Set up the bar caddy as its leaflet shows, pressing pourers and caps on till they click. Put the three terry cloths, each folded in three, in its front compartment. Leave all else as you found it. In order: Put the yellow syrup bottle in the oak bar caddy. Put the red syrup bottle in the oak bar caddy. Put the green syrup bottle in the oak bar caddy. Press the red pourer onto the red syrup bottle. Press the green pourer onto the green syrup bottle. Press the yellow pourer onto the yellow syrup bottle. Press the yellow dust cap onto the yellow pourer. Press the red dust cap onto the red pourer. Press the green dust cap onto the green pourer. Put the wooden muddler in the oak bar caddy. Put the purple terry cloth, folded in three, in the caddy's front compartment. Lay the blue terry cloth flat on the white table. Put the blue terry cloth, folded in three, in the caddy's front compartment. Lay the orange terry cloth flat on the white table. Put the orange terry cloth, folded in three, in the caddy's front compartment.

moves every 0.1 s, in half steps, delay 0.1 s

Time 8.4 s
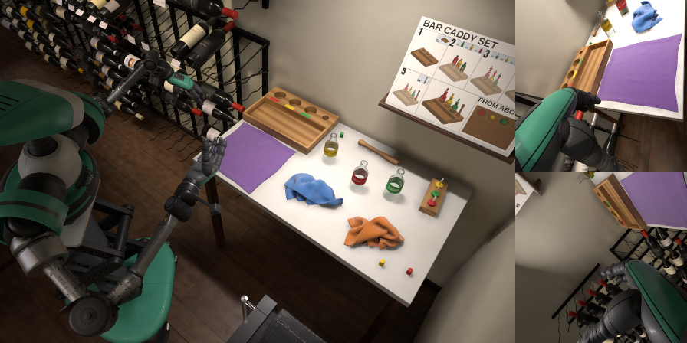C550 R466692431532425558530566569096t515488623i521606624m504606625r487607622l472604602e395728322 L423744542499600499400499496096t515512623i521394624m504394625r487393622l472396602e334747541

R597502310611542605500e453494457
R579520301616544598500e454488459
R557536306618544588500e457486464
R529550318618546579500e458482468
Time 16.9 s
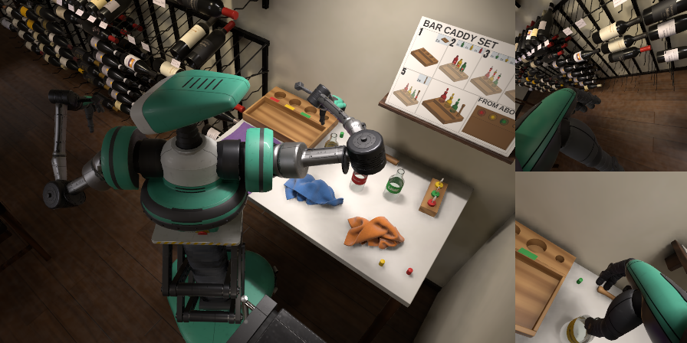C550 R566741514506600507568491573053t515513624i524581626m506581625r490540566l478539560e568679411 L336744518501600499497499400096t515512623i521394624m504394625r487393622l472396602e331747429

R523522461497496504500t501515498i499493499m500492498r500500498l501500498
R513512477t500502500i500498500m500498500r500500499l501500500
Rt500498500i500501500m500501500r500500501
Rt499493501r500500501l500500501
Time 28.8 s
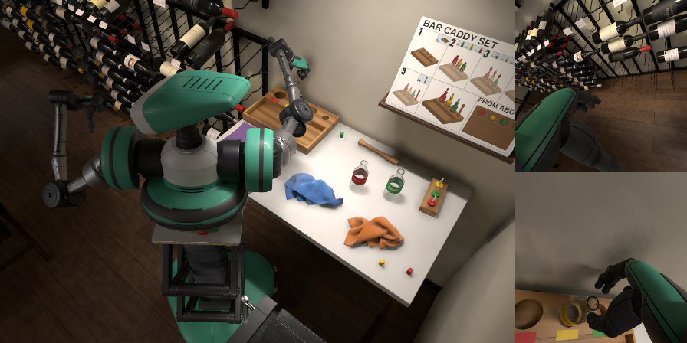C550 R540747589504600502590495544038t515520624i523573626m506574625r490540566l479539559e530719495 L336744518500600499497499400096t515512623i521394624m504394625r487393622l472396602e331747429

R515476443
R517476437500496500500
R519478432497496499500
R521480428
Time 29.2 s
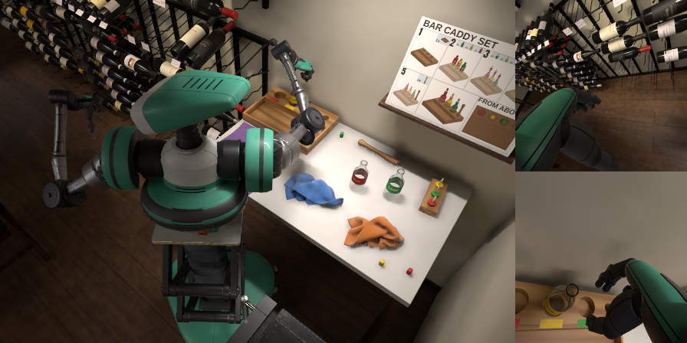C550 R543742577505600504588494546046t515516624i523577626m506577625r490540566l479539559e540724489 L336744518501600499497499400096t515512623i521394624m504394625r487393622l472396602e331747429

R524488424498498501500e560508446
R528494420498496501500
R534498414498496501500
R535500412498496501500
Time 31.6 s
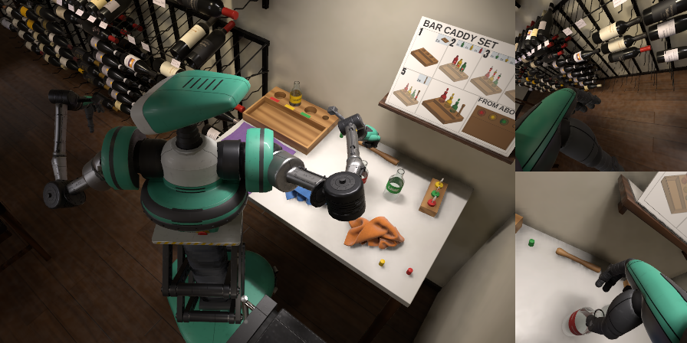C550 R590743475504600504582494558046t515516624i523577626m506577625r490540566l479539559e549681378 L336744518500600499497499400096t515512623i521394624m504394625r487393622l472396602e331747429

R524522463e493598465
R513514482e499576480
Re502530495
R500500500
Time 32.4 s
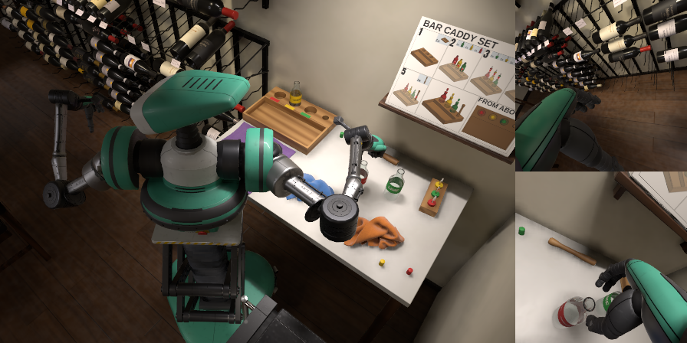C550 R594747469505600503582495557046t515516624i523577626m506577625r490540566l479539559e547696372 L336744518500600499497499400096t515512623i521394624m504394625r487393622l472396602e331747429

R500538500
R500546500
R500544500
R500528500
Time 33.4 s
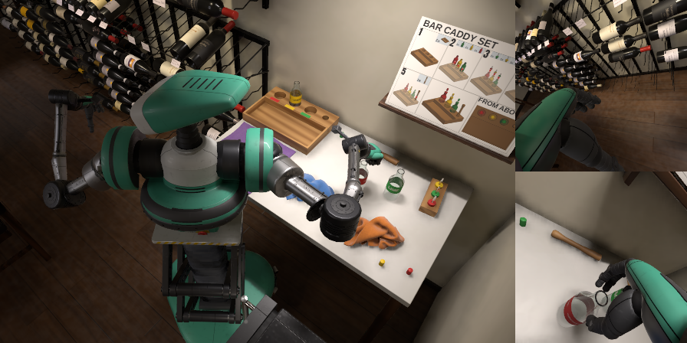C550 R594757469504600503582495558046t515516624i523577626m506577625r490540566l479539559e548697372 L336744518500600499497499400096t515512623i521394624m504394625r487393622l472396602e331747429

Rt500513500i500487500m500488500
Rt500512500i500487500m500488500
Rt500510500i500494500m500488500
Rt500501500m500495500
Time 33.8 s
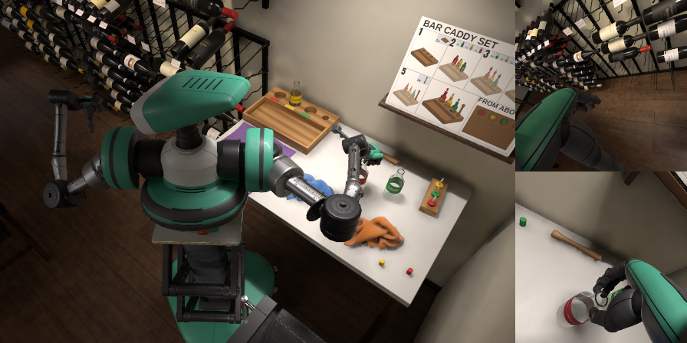C550 R594757469505600503582495558021t515529625i524564626m506565626r490540566l479539559e548697372 L336744518500600499497499400096t515512623i521394624m504394625r487393622l472396602e331747429

Rt501507497i499494498m500497498
Rt502523491i498487495m499491494r500500497l500501498
Rt504534485i497482493m499485492l501500497
Rt504534485r500500497l501501497
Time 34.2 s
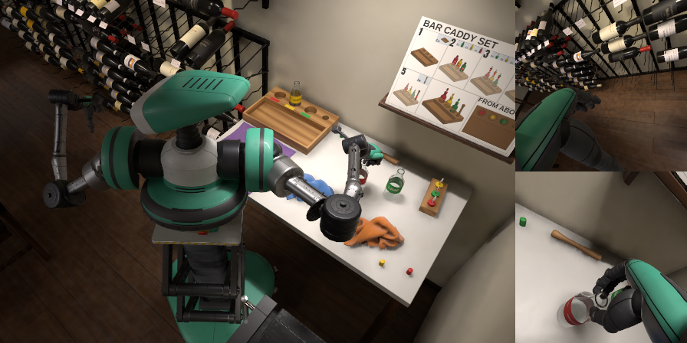C550 R594757469504600503582495557018t515530624i524563625m506563625r490540564l479539558e548697372 L336744518500600499497499400096t515512623i521394624m504394625r487393622l472396602e331747429

Rt504534485i497482493m499484493r500500497l501501498
Ri498481493r500500497l500500498
Rt505535484r500500497l500500498
Rt505535483i497480492m500484492r500500497l500500498
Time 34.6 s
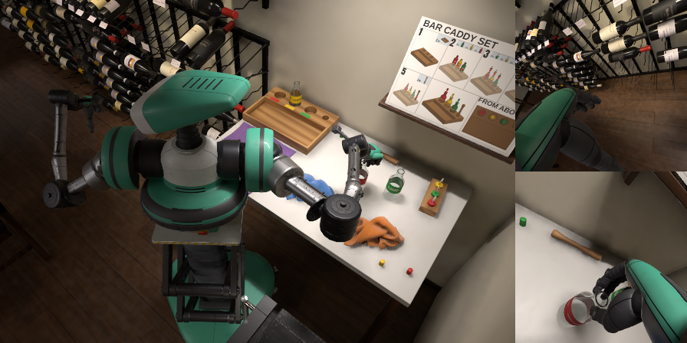C550 R594757469504600503582495557017t515531624i524562625m505563625r490540561l479540555e548697372 L336744518500600499497499400096t515512623i521394624m504394625r487393622l472396602e331747429

Rt505536483m500483492l500501498
Ri496479492r500501497l500501498
hold
R500498500
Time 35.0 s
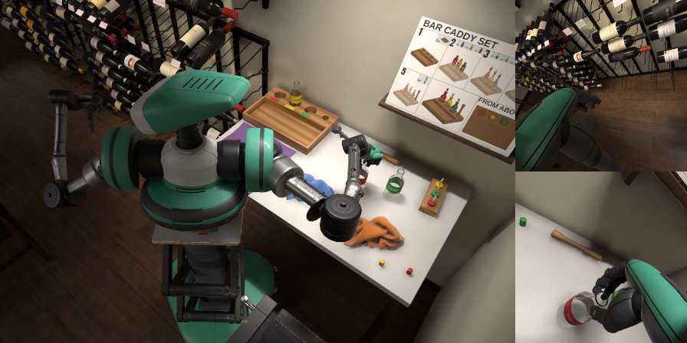C550 R594757469504600503582495558016t515531624i525562626m504562625r490541558l479541552e548697372 L336744518500600499497499400096t515512623i521394624m504394625r487393622l472396602e331747429

Rt505536482m501484492r499501499l500501499
Rt505535483
hold
R500498500t505534485m501485493r500502499
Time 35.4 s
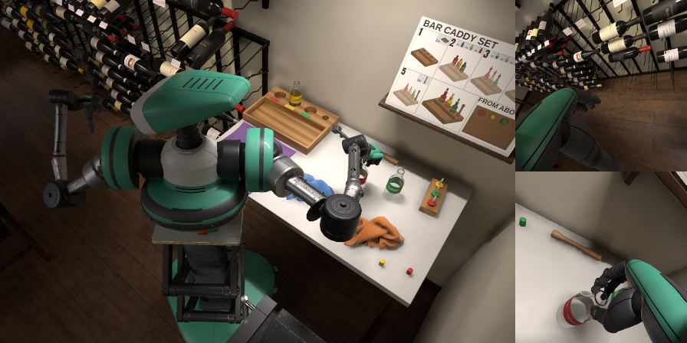C550 R594757469505600503582495557015t515532624i527562626m505562625r490542556l478542551e548697372 L336744518500600499497499400096t515512623i521394624m504394625r487393622l472396602e331747429

hold
R500484500t505532485i494481492m500486493
R498460501t505531486m499486493
R497446504t505527489i494483493m499488494
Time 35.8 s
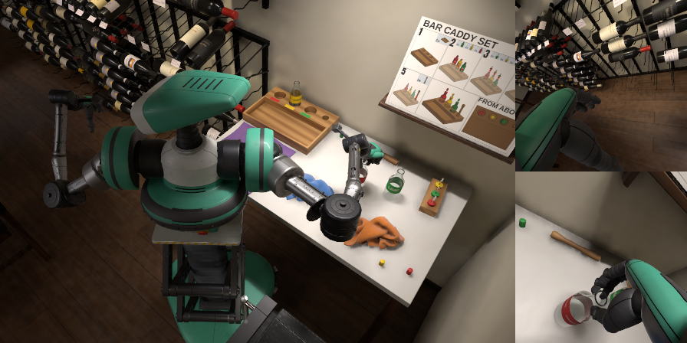C550 R594755469505600503582495557016t514531624i526562626m506562625r490543556l478542551e548697372 L336744518500600499497499400096t515512623i521394624m504394625r487393622l472396602e331747429

R495444507e500498500
R490450516t505531486i496481492m500486493
R482456530t504532486i497480492
R469464550t504534484i496479491m500485493
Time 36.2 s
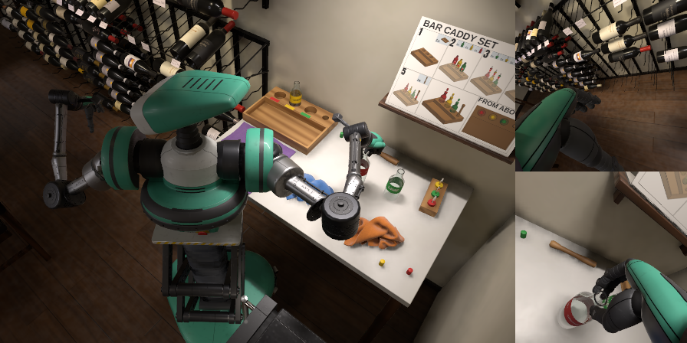C550 R592744471505600503582495557016t516531624i525563626m506562625r490543556l478542551e548696373 L336744518500600499497499400096t515512623i521394624m504394625r487393622l472396602e331747429

R458470567i495478491
R453480574500498500500
R453490574
R452496572500498500500e553504572
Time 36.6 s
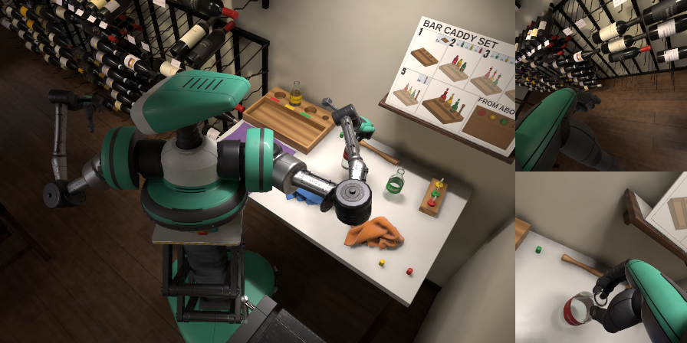C550 R582739487505600503581495558017t515531624i524563626m507562625r490543556l478542551e560693385 L336744518500600499497499400096t515512623i521394624m504394625r487393622l472396602e331747429

R451498575500498500500e553512581
R449498576500496500500
R448498579
R445498580500498500500
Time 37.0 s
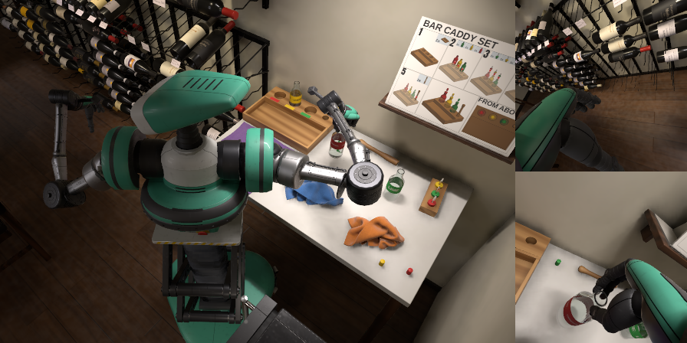C550 R573739501505600503580495559017t515531624i524563626m507562625r490543556l478542551e568695398 L336744518500600499497499400096t515512623i521394624m504394625r487393622l472396602e331747429

R444500583500498500500
R444500583500496500500
R443498586
R443498586500496500500
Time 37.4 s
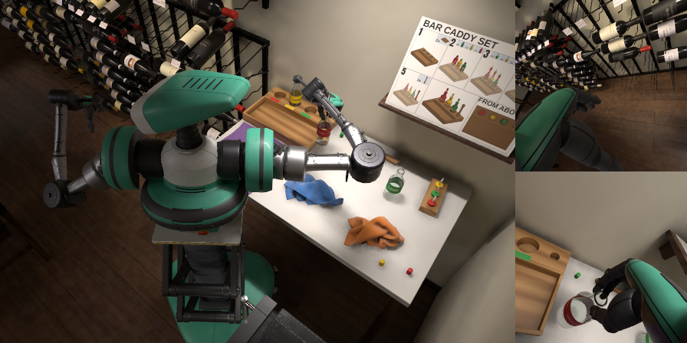C550 R562739518505600503579495561017t515531624i524563626m507562625r490543556l478542551e575700421 L336744518500600499497499400096t515512623i521394624m504394625r487393622l472396602e331747429

R442498584
R444498583
R444498583502498499500e475524603
R444498583502496499500
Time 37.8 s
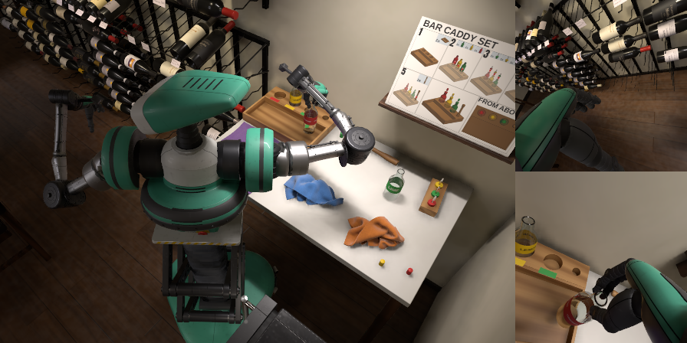C550 R550739537504600503578495562017t515531624i524563626m507562625r490543556l478542551e573708446 L336744518500600499497499400096t515512623i521394624m504394625r487393622l472396602e331747429

R445496580502496499500
R448500579500496500500
R450500578
R451498575502498499500
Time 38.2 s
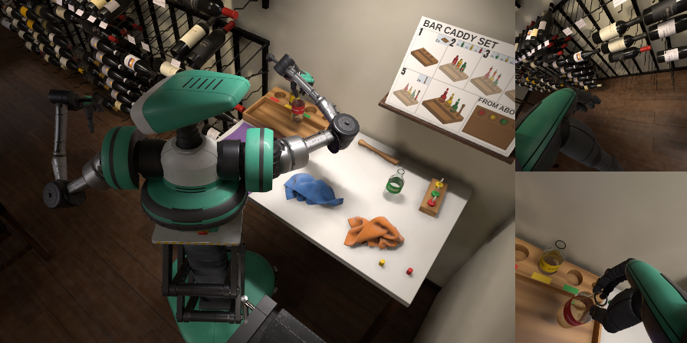C550 R538740554504600502577495564017t515531624i524563626m507562625r490543556l478542551e565712466 L336744518500600499497499400096t515512623i521394624m504394625r487393622l472396602e331747429

R455498573
R463500571
R470502572e449490554
R477504573
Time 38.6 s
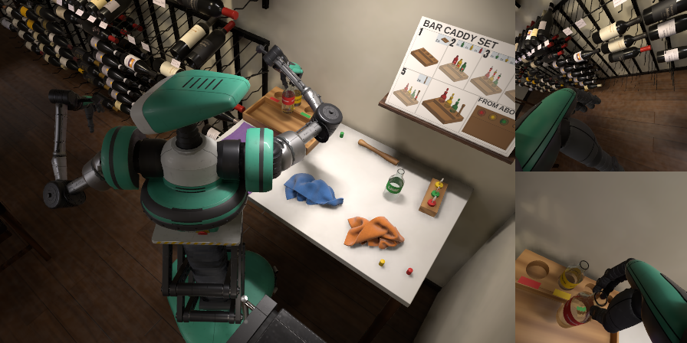C550 R529740570504600502576495564017t515531624i524563626m507562625r490543556l478542551e554713480 L336744518500600499497499400096t515512623i521394624m504394625r487393622l472396602e331747429

R485506571
R489508569
R491508565
R493506560
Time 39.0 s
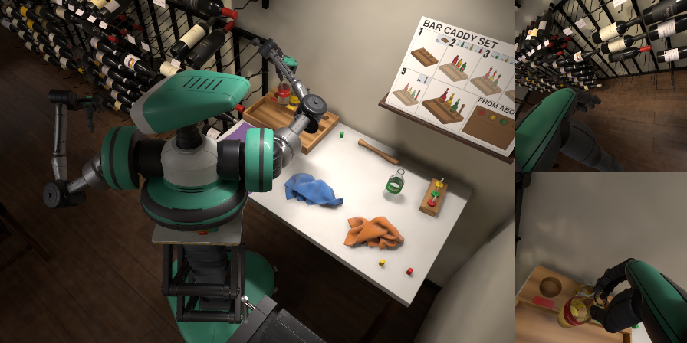C550 R526742585504600502576495564017t515531624i524563626m507562625r490543556l478542551e542711490 L336744518500600499497499400096t515512623i521394624m504394625r487393622l472396602e331747429

R493506556
R496502540
R499500519
hold
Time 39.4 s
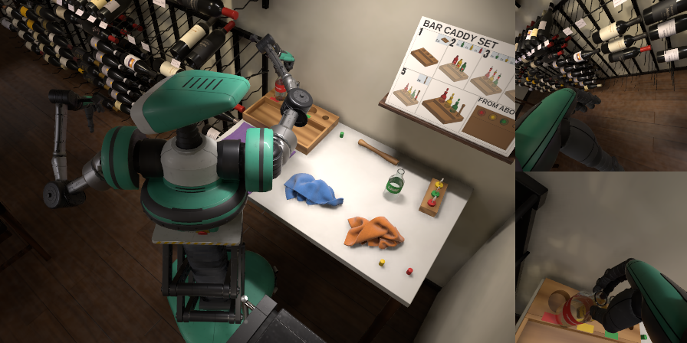C550 R524743595505600502576495564017t515531624i524563626m507562625r490543556l478542551e530709497 L336744518500600499497499400096t515512623i521394624m504394625r487393622l472396602e331747429

hold
hold
hold
hold
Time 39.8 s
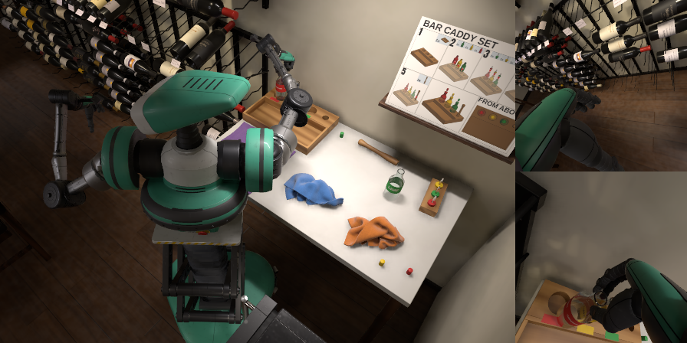C550 R524743595505600503576494564017t515531624i524563626m507562625r490543556l478542551e529709497 L336744518500600499497499400096t515512623i521394624m504394625r487393622l472396602e331747429

R502498499 B505503500
B513506500
B517509500
B515507500
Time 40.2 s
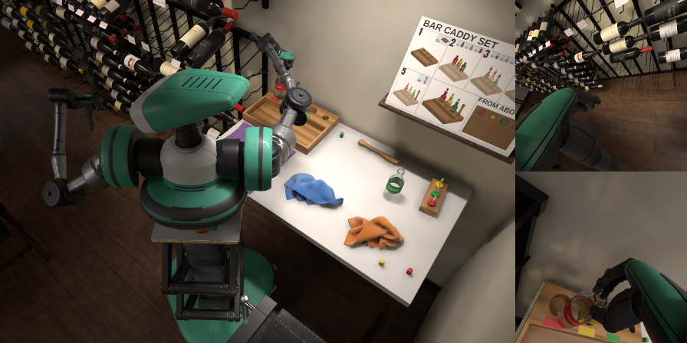C550 R523742597504600504576494564017t515531624i524563626m507562625r490543556l478542551e529709499 L335743520500600500497500400096t515512623i521394624m504394625r487393622l472396602e330747431

hold
hold
hold
hold
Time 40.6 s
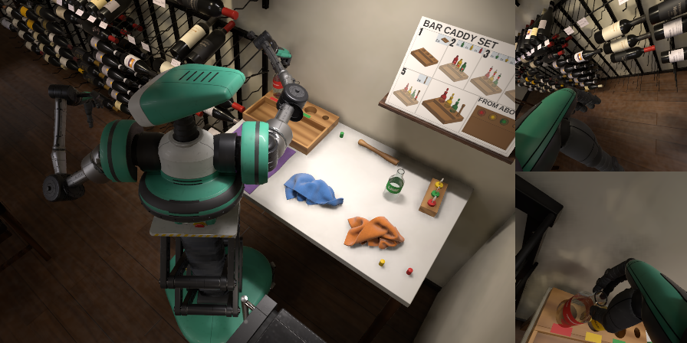C550 R521743601505600503576494564017t515531624i524563626m507562625r490543556l478542551e527709503 L333744524501600499497499400096t515512623i521394624m504394625r487393622l472396602e328747435

hold
hold
hold
hold
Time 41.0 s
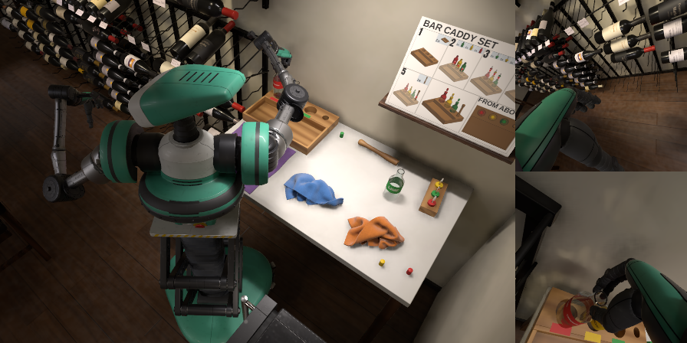C550 R521744602505600503576494564017t515531624i524563626m507562625r490543556l478542551e527709503 L333744525501600499497499400096t515512623i521394624m504394625r487393622l472396602e328747435

hold
hold
R501500502
R506506508502500499500
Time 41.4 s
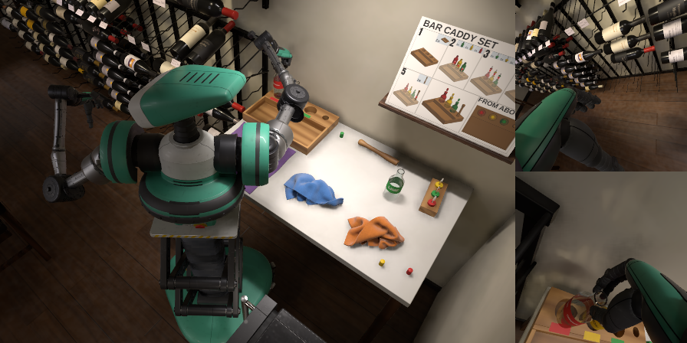C550 R522743601505600503576494564017t515531624i524563626m507562625r490543556l478542551e527709503 L333744524500600499497499400096t515512623i521394624m504394625r487393622l472396602e328747435

R514512513504500498500
hold
R504502503
R498498501503500501500
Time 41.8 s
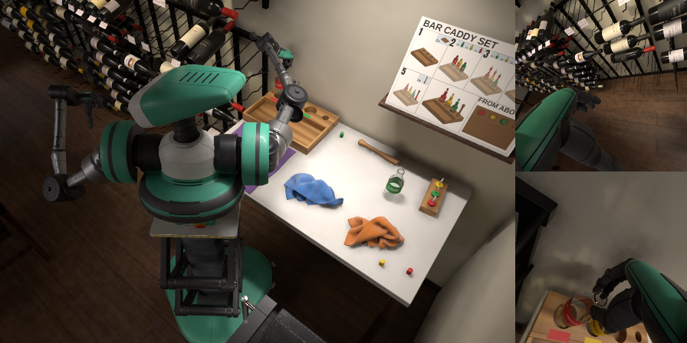C550 R523745603505600505576493564017t515531624i524563626m507562625r490543556l478542551e526710503 L333744524500600499497499400096t515512623i521394624m504394625r487393622l472396602e328747435

hold
hold
hold
R502502499
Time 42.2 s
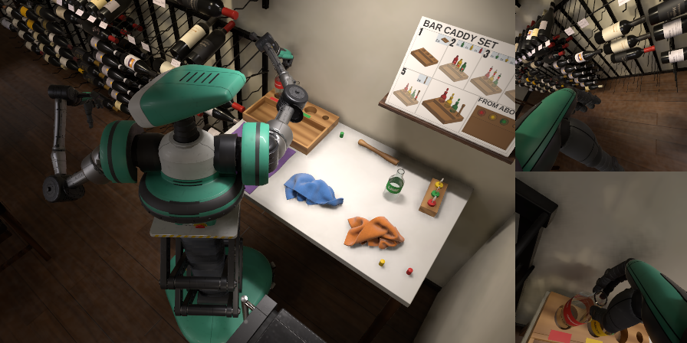C550 R523745603505600506576493564017t515531624i524563626m507562625r490543556l478542551e526710503 L333744524500600499497499400096t515512623i521394624m504394625r487393622l472396602e328747435

R502506499
R499510498
R499510498
R500510500
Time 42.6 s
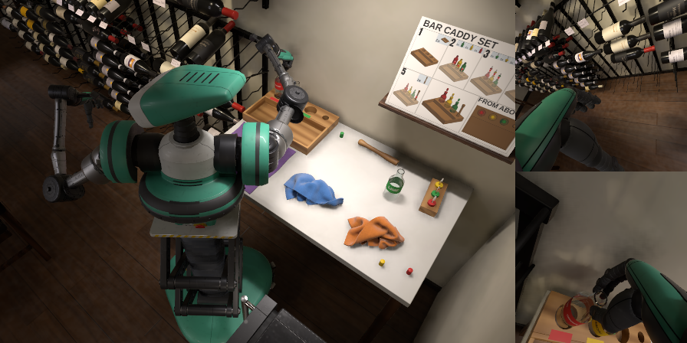C550 R523747603505600506576493564017t515531624i524563626m507562625r490543556l478542551e527711503 L333744524500600499497499400096t515512623i521394624m504394625r487393622l472396602e328747435

R500510500
R499510498
R499510498
R502508499
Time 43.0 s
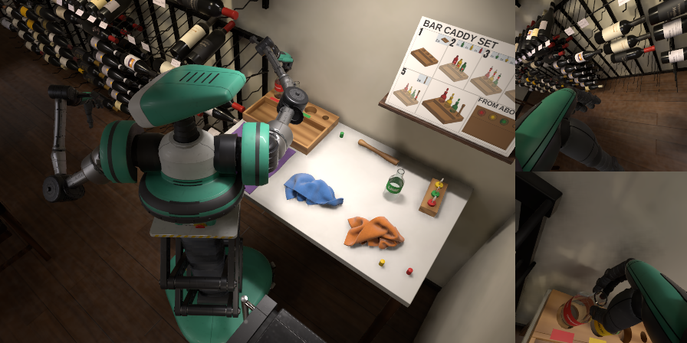C550 R523750603505600506576493564017t515531624i524563626m507562625r490543556l478542551e527712503 L333744524500600499497499400096t515512623i521394624m504394625r487393622l472396602e328747435

R500508500
R500510500
R500510500
R500508500
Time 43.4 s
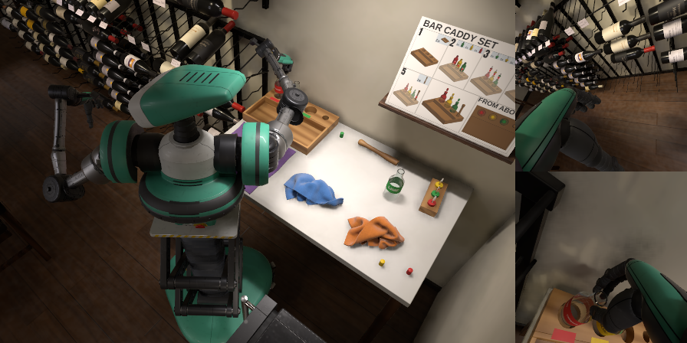C550 R523752603505600506576493564017t515531624i524563626m507562625r490543556l478542551e527713503 L333744524500600499497499400096t515512623i521394624m504394625r487393622l472396602e328747435

R499508498t503534485
R499510498
R502510499
R502510499
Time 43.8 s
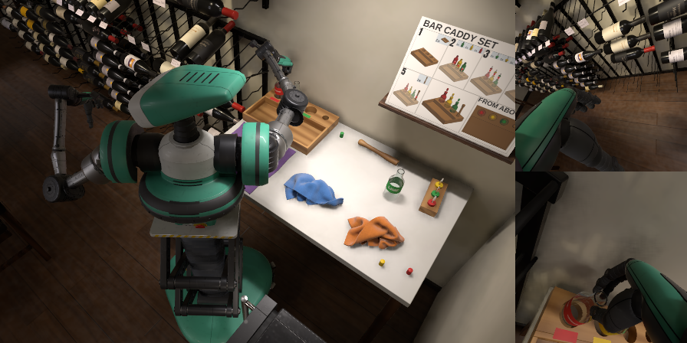C550 R523755603505600506576493564017t514531624i524563626m507562625r490543556l478542551e527714502 L333744524500600499497499400096t515512623i521394624m504394625r487393622l472396602e328747435

R499510498
R499506498t504533485m499486493
R500498500
hold
